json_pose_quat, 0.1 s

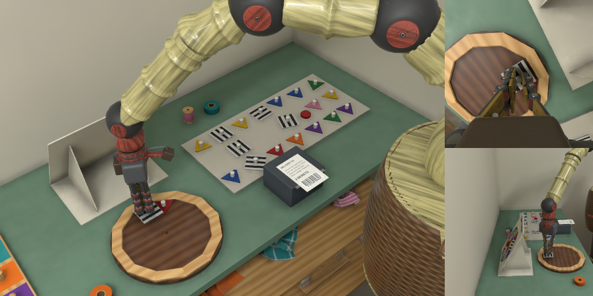R 679 279 60, 0 0 -100, 67 -74 0, 11. Camera -23 866 1066, 44 -58 -68, -82 -57 -5
{"arm": {"position": [0.679, 0.279, 0.060], "rotation": [0.000, -0.932, -0.362, 0.002], "gripper": 0.011}}

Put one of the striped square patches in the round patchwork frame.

{"arm": {"position": [0.680, 0.279, 0.047], "gripper": 0.007}}
